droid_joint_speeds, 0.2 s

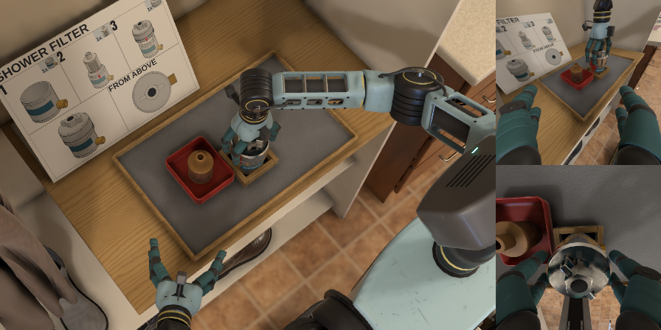R joints 61 13 -73 68 -119 88 -36, 522 -46 100, 0 0 -100, -4 -100 0, 86, tips 19 -51 131, 19 51 131, -19 51 131, -19 -50 131. L joints -45 33 22 129 97 -44 18, 378 237 176, 65 -66 -38, -73 -68 -7, 112, tips 19 66 131, 19 -66 131, -19 -66 131, -19 66 131. Torso joints 841. Base. Camera 57 440 1400, 29 -31 -90, -63 -77 6

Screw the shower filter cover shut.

[0.15, 0.05, -0.24, 0.04, 0.21, -0.11, -1.98, 0.23, 0.000, 0.000, 0.000, 0.000, 0.000, 0.000, 0.000, 0.000, 0.000, 0.000, 0.000, 0.000, 0.00, 0.00, 0.00, 0.00, 0.00, 0.00, 0.00, 0.00, 0.000, 0.000, 0.000, 0.000, 0.000, 0.000, 0.000, 0.000, 0.000, 0.000, 0.000, 0.000, 0.000, 0.000, 0.000, 0.00]
